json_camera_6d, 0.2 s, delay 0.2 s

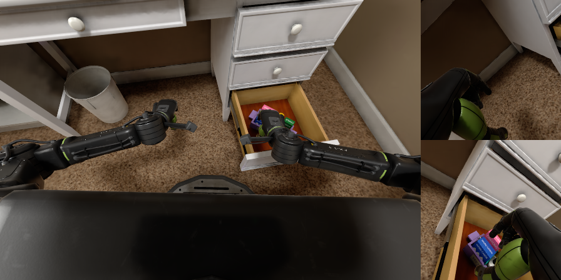R 184 -52 642, -2 16 99, 8 -98 16, 34, tips 15 12 124, 15 78 125, 6 44 74, -10 40 66, -22 39 60. L -135 -84 651, 1 22 97, -2 97 -22, 40, tips 15 -9 125, 15 -85 125, 6 -43 74, -10 -40 66, -21 -39 60. Base. Head 1 65. Camera 956, 0 -43 -90
{"right": {"position": [0.184, -0.052, 0.642], "rotation": [-0.996, -0.086, -0.005, 0.084, -0.984, 0.157], "gripper": 0.034, "thumb": [0.015, 0.012, 0.124], "index": [0.015, 0.078, 0.125], "middle": [0.006, 0.044, 0.074], "ring": [-0.010, 0.040, 0.066], "little": [-0.022, 0.039, 0.060]}, "left": {"position": [-0.135, -0.084, 0.651], "rotation": [1.000, 0.018, -0.010, -0.019, 0.975, -0.223], "gripper": 0.040, "thumb": [0.015, -0.009, 0.125], "index": [0.015, -0.085, 0.125], "middle": [0.006, -0.043, 0.074], "ring": [-0.010, -0.040, 0.066], "little": [-0.021, -0.039, 0.060]}, "base": [0.000, 0.000, 0.000], "head": [0.023, 1.129]}

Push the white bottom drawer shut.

{"right": {"position": [0.225, 0.019, 0.621], "rotation": [-0.963, -0.243, -0.117, 0.255, -0.962, -0.099], "gripper": 0.025, "thumb": [0.015, 0.019, 0.124], "index": [0.015, 0.072, 0.125], "middle": [0.006, 0.044, 0.074], "ring": [-0.010, 0.040, 0.065], "little": [-0.021, 0.039, 0.060]}, "left": {"position": [-0.135, -0.084, 0.651], "rotation": [1.000, 0.018, -0.009, -0.019, 0.975, -0.223], "gripper": 0.040, "thumb": [0.015, -0.009, 0.125], "index": [0.015, -0.084, 0.125], "middle": [0.006, -0.044, 0.074], "ring": [-0.010, -0.040, 0.066], "little": [-0.021, -0.039, 0.059]}, "base": [0.000, 0.000, 0.000], "head": [0.022, 1.128]}
